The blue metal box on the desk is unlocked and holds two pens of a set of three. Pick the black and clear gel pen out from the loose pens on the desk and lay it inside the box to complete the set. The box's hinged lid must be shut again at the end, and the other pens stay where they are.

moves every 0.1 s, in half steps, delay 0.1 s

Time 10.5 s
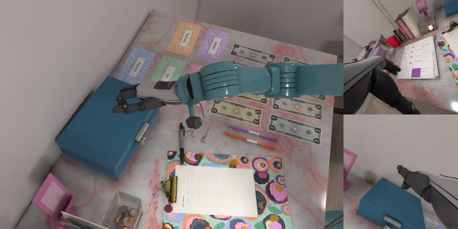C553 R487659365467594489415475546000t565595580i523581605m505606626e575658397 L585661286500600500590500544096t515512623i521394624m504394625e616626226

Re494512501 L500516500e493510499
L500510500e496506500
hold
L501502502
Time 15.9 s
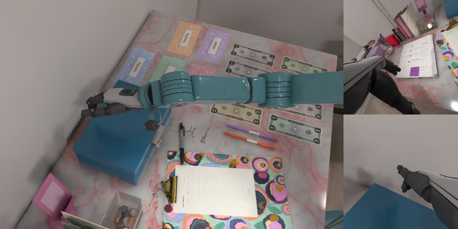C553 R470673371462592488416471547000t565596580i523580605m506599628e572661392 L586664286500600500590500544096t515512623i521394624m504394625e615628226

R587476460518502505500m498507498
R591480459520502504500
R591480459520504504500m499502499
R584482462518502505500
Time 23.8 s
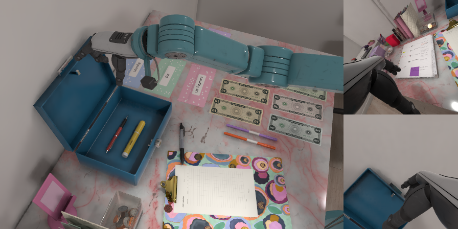C553 R464638384464592514414461533068t515490624i516602625m506543581e562640391 L586664286500600500590500544096t515512623i521394624m504394625e615628226

Rm500499494
Rm500500497
R508506498499498498500t500504501i500495500
R522516500498496496500t500510501i500489500e515510526
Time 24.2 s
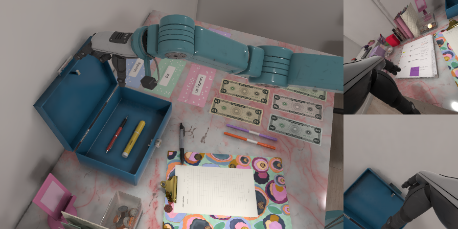C553 R464639384464592514414461533068t515489623i515601625m506543575e562640392 L586664286500600500590500544096t515512623i521394624m504394625e615628226

R540530501497492495500t500513501i500490500
R558544501497490490500t500512499i500494498
R569554500497486488500t500511494i500493490
R574558502497486488500t500512487i500488483
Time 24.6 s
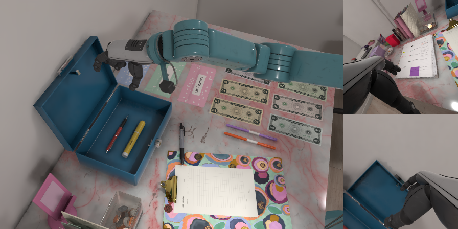C553 R476647384468594510410467527046t515504623i515588624m506543575e570646402 L586664286500600500590500544096t515512623i521394624m504394625e615628226

R576558501496486487500t501511484i501489484
R578558500496486487500t501509487i501491490
R578560500496484487500t501511493i501490497
R578560500498484486500t501510498i501495500
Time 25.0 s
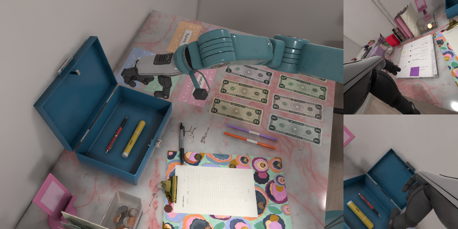C553 R492660384475597505405475518026t516518607i516573607m506543575e583649416 L586664286500600500590500544096t515512623i521394624m504394625e615628226

R578560500498486486500t500505499i500495500
R577560499498486486500t500501500i500498500
R575558499498486486500i500498500
R572556501498486486500t500501500
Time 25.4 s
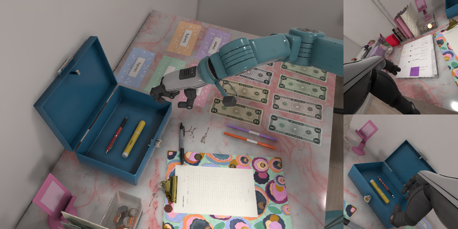C553 R509672384484599501402484507018t517523607i517569608m506543575e596653424 L586664286500600500590500544096t515512623i521394624m504394625e615628226

R563550503498488487500t500500499i500499500
R550538503500492491500t500504499i501494498m500500498
R531524501501494493500t500501500i500499500m500500499
R513512500t501504500i501496499m500500498
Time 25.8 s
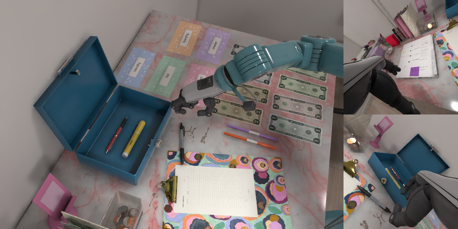C553 R520681384490600500400490500014t517525606i518565607m506543573e605659425 L586664286500600500590500544096t515512623i521394624m504394625e615628226

Rt500500501i499503501m500500501
hold
R500500500t500499500
R497510499499500498500i500501500
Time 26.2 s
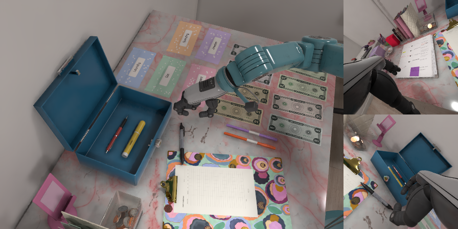C553 R520681384491600500400491500015t517526607i517568608m506543574e605659425 L586664286500600500590500544096t515512623i521394624m504394625e615628226

R491528500500500496500
R484546499501500493500
R479556499500500491500
R479560499498500492500
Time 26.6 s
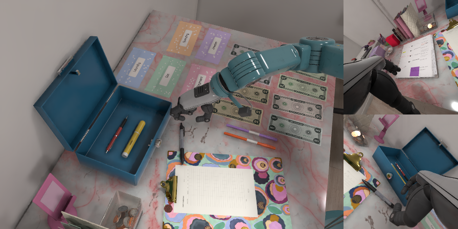C553 R517690384496600500400496500015t517526606i517568608m506543574e603659424 L586664286500600500590500544096t515512623i521394624m504394625e615628226

R481558498499500494500
R486550498500500496500
R491540500
R494532501
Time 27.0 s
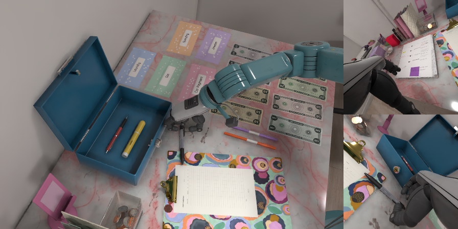C553 R514700384500600500400500500015t517526606i517568608m506543574e601662421 L586664286500600500590500544096t515512623i521394624m504394625e615628226

R494528501500500500500
R494524501
hold
hold
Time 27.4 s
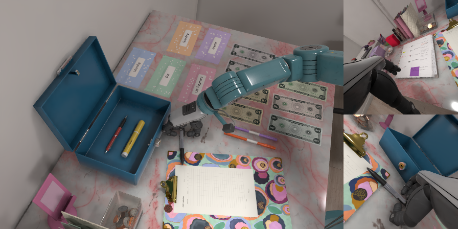C553 R514705384499600500400499500015t517526606i517567607m506543574e602664420 L586664286500600500590500544096t515512623i521394624m504394625e615628226

hold
Rt500505500i500496500
hold
Ri500496500
Ri500496500
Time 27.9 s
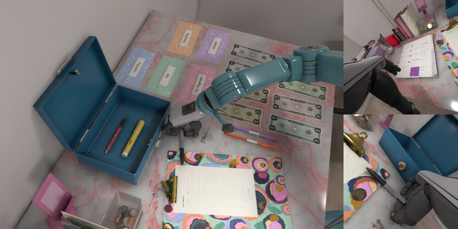C553 R513705384500600500400500500009t517530606i518564607m506543574e601664420 L586664286500600500590500544096t515512623i521394624m504394625e615628226

Rt500502500i500496500
Ri500496500
Rt501503500i501496500
Rt501503500i501496500
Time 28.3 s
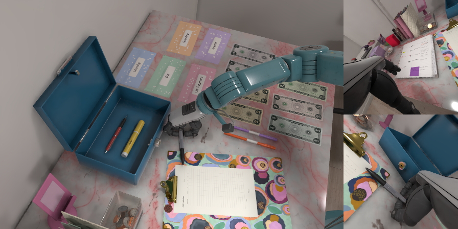C553 R514705384500600500400500500004t517532606i518560607m506543574e601664420 L586664286500600500590500544096t515512623i521394624m504394625e615628226

R500498500i500498500
Rt500500499m500500499
R500496500t500502498i500498498m500500497
R500496500
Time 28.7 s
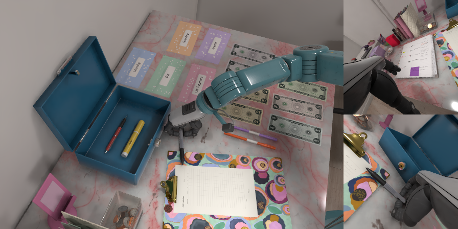C553 R514704384500600500400500500004t518532606i518559608m506543573e601663420 L586664286500600500590500544096t515512623i521394624m504394625e615628226

Rt500504499i500496499m500500497
Rm500500497
Rm500500497
Ri501496498m500500497
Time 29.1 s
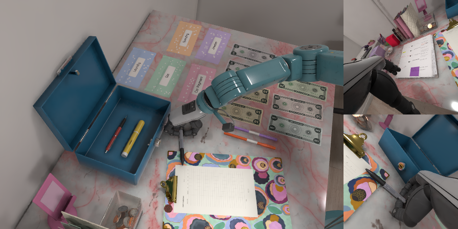C553 R514704384500600500400500500002t517533606i518558608m506543569e601663420 L586664286500600500590500544096t515512623i521394624m504394625e615628226

Rm500500497
hold
Rm500501498
hold
R500496500
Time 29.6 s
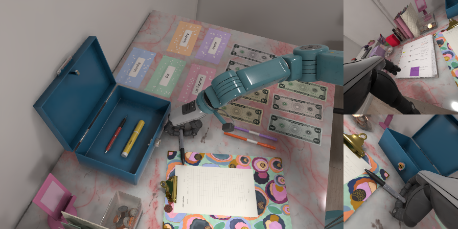C553 R514704384500600500400500500003t517533607i519558608m506544566e601663420 L586664286500600500590500544096t515512623i521394624m504394625e615628226

R502488499
R504480500
R504472500
R502462499500502500500
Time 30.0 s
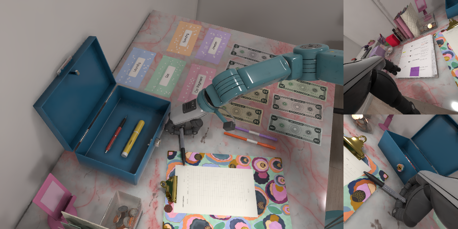C553 R514701384500600500400500500003t517533607i519558608m506544565e601662421 L586664286500600500590500544096t515512623i521394624m504394625e615628226

R500448500500506500500
R498438501500508500500
R497434499499508498500
R497440499499508498500
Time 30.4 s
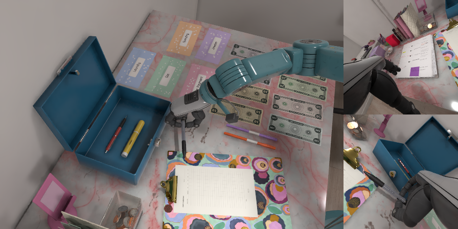C553 R514690384500600500400500504003t517533607i519558608m506544565e598658422 L586664286500600500590500544096t515512623i521394624m504394625e615628226

R498450501500508500500
R498466501
R498484501
hold
